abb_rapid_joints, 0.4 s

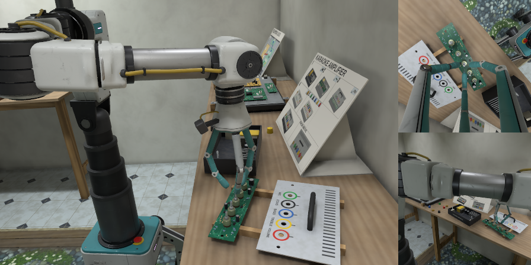R joints 89 69 -93 93 -92 84 98, 514 -382 77, 0 0 -100, -27 96 0, 27, tips 0 -20 199, 17 10 199, -17 10 199. Torso joints 337. Base. Camera 549 -999 471, -16 91 -38, 99 13 -9
MoveAbsJ [89.4,68.9,-93.5,92.7,-92.1,83.6,98.3], vmax, fine, tool0;
g_MoveTo 26.9;
Set_thumb [0.0,-20.0,199.5];
Set_index [17.2,9.8,199.3];
Set_middle [-17.1,9.8,199.3];
Set_torso [336.9];
Set_base [0.0,0.0,0.0];

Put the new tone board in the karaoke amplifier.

MoveAbsJ [88.0,68.7,-93.9,92.3,-92.7,81.9,98.3], vmax, fine, tool0;
g_MoveTo 27.5;
Set_thumb [0.0,-20.2,199.5];
Set_index [17.5,9.9,199.4];
Set_middle [-17.5,9.9,199.4];
